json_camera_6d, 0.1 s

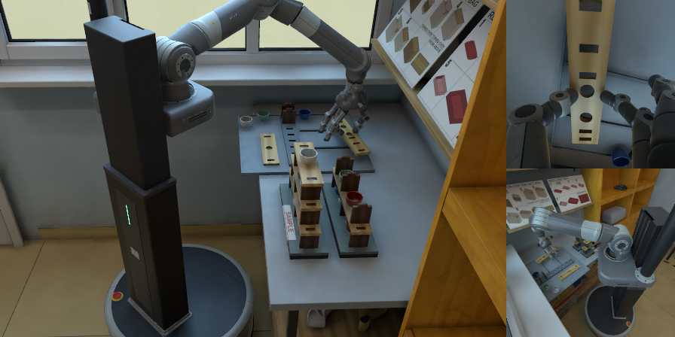R 362 -148 1847, -1 81 58, -97 14 -20, 33, tips 0 -32 175, 30 96 176, 0 25 176, -30 95 176. Base. Camera 1015, 1 -82 -58
{"arm": {"position": [0.362, -0.148, 1.847], "rotation": [0.240, 0.569, -0.787, -0.971, 0.136, -0.198], "gripper": 0.033, "thumb": [0.000, -0.032, 0.175], "index": [0.030, 0.096, 0.176], "middle": [0.000, 0.025, 0.176], "ring": [-0.030, 0.095, 0.176]}, "base": [0.000, 0.000, 0.000]}

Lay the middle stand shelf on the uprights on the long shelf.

{"arm": {"position": [0.347, -0.159, 1.824], "rotation": [0.453, 0.524, -0.721, -0.892, 0.256, -0.374], "gripper": 0.018, "thumb": [0.000, -0.010, 0.167], "index": [0.030, 0.096, 0.176], "middle": [0.000, -0.006, 0.162], "ring": [-0.030, 0.096, 0.176]}, "base": [0.000, 0.000, 0.000]}
